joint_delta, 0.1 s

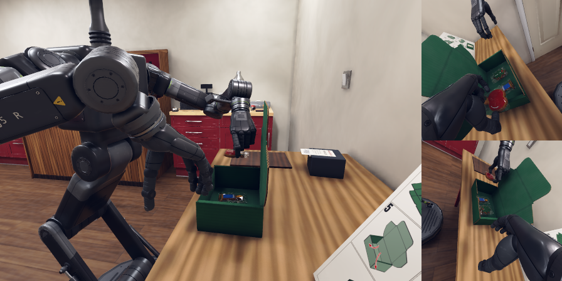R joints 38 66 -28 107 93 -78 -34, 410 -307 997, -3 -5 -100, 45 89 -6, 84, tips 15 -3 124, 21 96 126, 4 97 125, -13 96 122, -27 94 107. L joints 60 29 -59 100 74 -72 -14, 453 23 968, -1 0 -100, -29 96 0, 32, tips 15 -15 110, 15 -79 111, 6 -45 63, -10 -42 56, -22 -42 51. Torso joints 340. Base. Camera 592 -624 1189, -32 91 -25, 95 32 -2

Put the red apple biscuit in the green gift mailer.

R500500500500500500500499t500500500m500499501r500500500l499503498 L515401470431456513519485t500497499i501503500m500501500r500500500l500500500 B500500500
